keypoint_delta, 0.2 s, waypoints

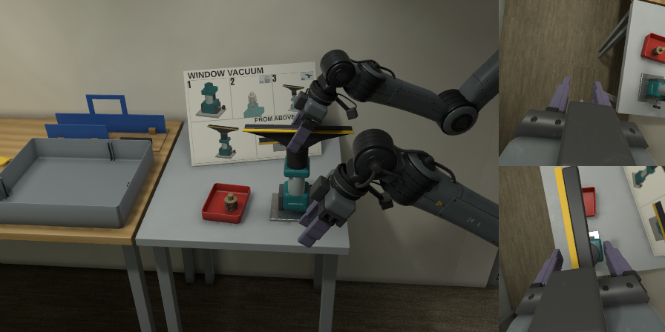R 95 642 1096, -46 89 5, 10 0 100, 80. L 92 639 734, -51 86 7, 13 0 99, 44. Camera 878, -2 55 83, 100 3 0

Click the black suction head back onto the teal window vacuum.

R500500500500500500500500500 L500500500500500500500500500
